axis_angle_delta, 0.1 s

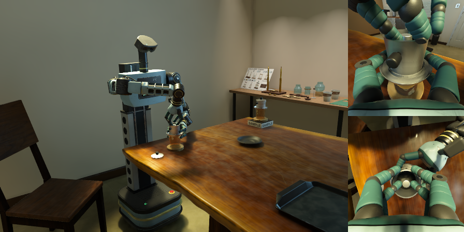R 451 -67 160, -38 7 -92, 19 98 0, 19, tips 19 -18 131, 19 18 131, -19 17 131, -19 -17 131. L 466 -72 95, 51 -85 -10, -86 -52 0, 56, tips 19 36 131, 19 -37 131, -19 -40 131, -19 40 131. Base. Camera 1710 -1025 609, -77 59 -25, 62 79 -5

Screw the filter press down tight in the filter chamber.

right position: 0.0 0.1 0.4; rotation: 0.46 0.76 0.46 0.1; gripper: 2.0; thumb: 0.0 0.0 0.0; index: 0.0 0.1 0.0; middle: 0.0 0.4 0.1; ring: 0.0 -0.5 0.1
left position: 0.0 0.0 0.0; gripper: 4.1; thumb: 0.0 -1.1 -0.1; index: 0.1 2.1 -0.4; middle: 0.1 2.4 -0.4; ring: 0.1 -2.4 -0.4
base: 0.0 0.0 0.0
